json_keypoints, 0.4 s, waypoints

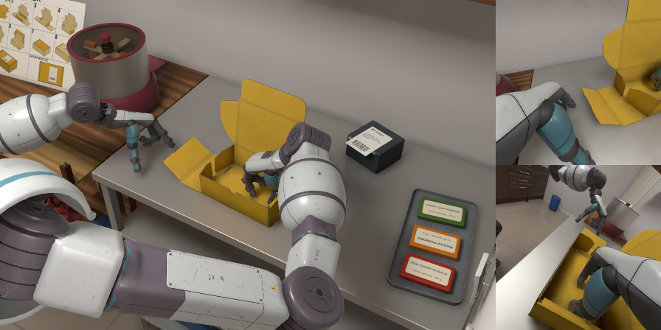R 706 -148 23, 0 1 -100, -4 100 1, 22, tips 21 29 153, 22 87 155, 9 55 93. L 641 193 35, -2 -45 -89, -100 -4 4, 82, tips 22 12 152, 22 -127 154, 8 -54 93. Base. Camera -144 -808 1085, 58 48 -66, 63 -78 -2
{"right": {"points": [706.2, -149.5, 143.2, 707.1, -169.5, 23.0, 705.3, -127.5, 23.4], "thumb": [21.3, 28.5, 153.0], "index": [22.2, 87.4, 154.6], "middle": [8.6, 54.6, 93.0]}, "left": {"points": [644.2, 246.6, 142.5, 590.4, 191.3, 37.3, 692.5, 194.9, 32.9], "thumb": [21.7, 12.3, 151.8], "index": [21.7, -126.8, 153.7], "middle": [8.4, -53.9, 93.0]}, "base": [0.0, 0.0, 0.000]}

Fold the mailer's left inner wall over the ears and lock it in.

{"right": {"points": [706.3, -151.8, 122.7, 706.6, -173.6, 1.9, 704.2, -122.8, 3.5], "thumb": [20.4, 23.7, 154.0], "index": [21.2, 95.4, 155.6], "middle": [8.6, 54.6, 93.1]}, "left": {"points": [650.1, 206.0, 123.0, 602.6, 145.1, 20.8, 691.9, 148.0, 16.8], "thumb": [21.7, 2.6, 153.5], "index": [21.7, -119.5, 154.4], "middle": [8.6, -53.6, 93.2]}, "base": [-0.1, 0.0, 0.000]}
